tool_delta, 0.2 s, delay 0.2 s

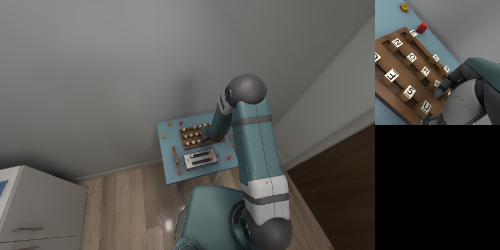R 112 841 463, 8 100 -4, -25 5 97, 22, tips 15 21 125, 15 73 125, 7 44 74. Base. Head 14 56. Camera 899, 0 83 56, 100 0 0

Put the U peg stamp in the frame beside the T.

R502500518500500500488t500509500i500491500m500499500
